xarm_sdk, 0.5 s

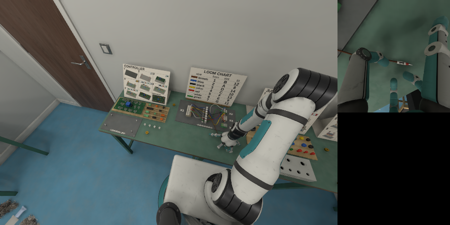R 410 -113 869, -1 0 -100, -99 13 1, 44, tips 0 -30 133, 110 -36 132, 18 24 132, -18 24 132, -110 -36 132. Base. Camera 11 203 1760, 53 14 -83, 25 -97 0
arm.set_servo_cartesian([410.4, -113.2, 868.8, 179.6, -0.1, -97.3])
arm.set_gripper_position(235)
arm.move_thumb(0.0, -29.8, 132.7)
arm.move_index(109.8, -35.7, 132.0)
arm.move_middle(17.5, 24.0, 132.3)
arm.move_ring(-17.6, 24.4, 132.4)
arm.move_little(-110.3, -35.8, 131.5)
base.move(0.0, 0.0, 0.0)

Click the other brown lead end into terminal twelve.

arm.set_servo_cartesian([417.2, -126.3, 851.9, 179.8, 0.0, -99.2])
arm.set_gripper_position(239)
arm.move_thumb(0.0, -29.7, 132.7)
arm.move_index(113.4, -36.8, 128.3)
arm.move_middle(17.5, 23.6, 132.7)
arm.move_ring(-17.8, 24.6, 132.4)
arm.move_little(-113.7, -36.9, 128.1)
base.move(0.1, 0.1, 0.0)
